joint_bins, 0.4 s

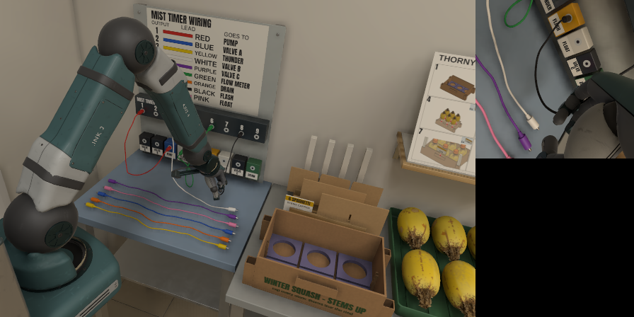R joints 6 32 121 -10 -33, 572 -63 100, 4 -34 -94, 94 34 -8, 9, tips 18 30 106, 18 64 108, 6 44 74. Torso joints 705. Camera -190 -500 779, 76 39 -52, 50 -86 9

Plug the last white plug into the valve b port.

129 155 116 102 73 22 128 128 128 128 128 128 128 128 128 128
